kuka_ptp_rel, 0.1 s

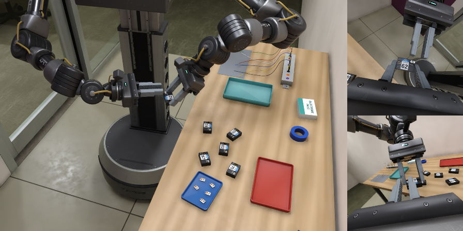R joints 50 1 -69 72 -50 27 -144, 398 209 161, -43 89 -14, 90 42 -9, 17. L joints 26 60 -29 129 -71 -7 -104, 399 253 137, 20 -59 -79, -89 -45 11, 44. Torso joints 786. Camera 1172 436 803, -71 -16 -69, -22 98 -1

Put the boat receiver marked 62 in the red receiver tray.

R: PTP_REL {A1 0.60, A2 1.64, A3 0.52, A4 0.95, A5 -0.67, A6 0.97, A7 0.40}
L: PTP_REL {A1 -1.65, A2 1.40, A3 1.13, A4 -0.96, A5 1.92, A6 -0.44, A7 -0.37}
L: GRIP(34.6)
